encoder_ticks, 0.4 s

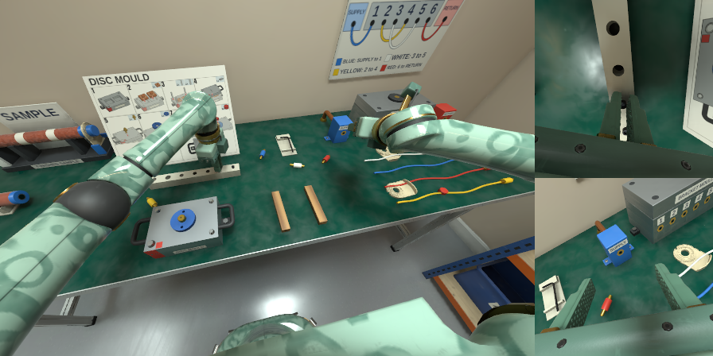R joints 77 75 -72 129 54 -93 -69, 553 -389 172, 76 -32 -56, -39 -92 -1, 77. L joints 78 3 -57 55 95 -123 -25, 619 62 43, 0 0 -100, 94 -33 0, 9. Torso joints 239. Base. Head -12 51. Camera 184 -16 487, 62 -13 -78, -21 -98 0
2929,2902,1227,3515,2661,994,1265,77,2939,2084,1399,2672,3127,647,1764,9,239,0,0,2048,1913,2627

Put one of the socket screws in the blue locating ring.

2929,2902,1227,3515,2661,994,1265,77,2969,2092,1403,2700,3190,583,1820,6,239,0,0,2048,1913,2628
